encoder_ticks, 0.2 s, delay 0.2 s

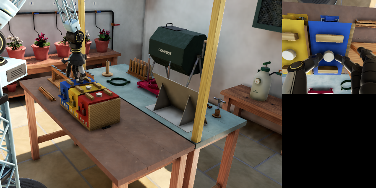R joints 22 37 0 124 1 15 -76, 565 -205 193, 7 -2 -100, 61 79 2, 38, tips 0 -32 175, 30 96 175, 0 29 177, -30 97 175. Torso joints 618. Base. Camera -967 -970 832, 90 20 -40, 25 -97 7
2296,2466,2044,3460,2064,2219,1183,38,0,-32,175,30,96,175,0,29,177,-30,97,175,618,0,0,2048

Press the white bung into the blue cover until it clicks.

2296,2458,2044,3461,2063,2226,1184,46,0,-36,175,30,122,159,0,34,178,-30,122,159,618,0,0,2048
